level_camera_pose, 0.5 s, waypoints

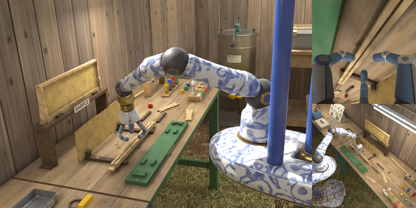R -145 679 1428, 5 98 17, -94 -1 34, 46, tips 0 -32 133, 27 15 133, -27 16 133. Base. Camera 726, -2 35 94, 100 6 0
R464670607505598517406499534046t500500500i500500500m500500500 B500500500

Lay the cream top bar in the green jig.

R464676607505598517406499534047m499499500
